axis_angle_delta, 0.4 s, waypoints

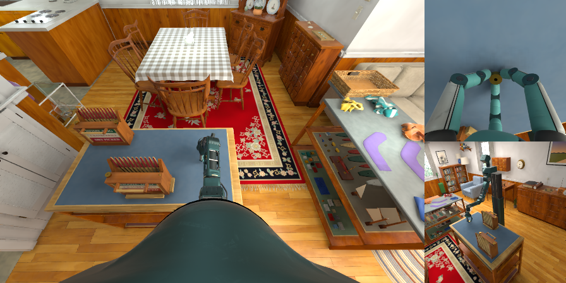R 573 46 885, 0 0 -100, -85 -52 0, 22, tips 0 -18 153, 17 10 153, -17 10 153. Base. Camera 103 1 1692, 59 1 -81, 1 -100 0

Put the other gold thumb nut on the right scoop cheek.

position: 0.0 -0.1 0.0; gripper: 0.4; thumb: 0.0 0.9 -0.4; index: -1.1 -0.6 -0.6; middle: 1.3 -0.7 -0.7
base: 0.1 0.0 0.0
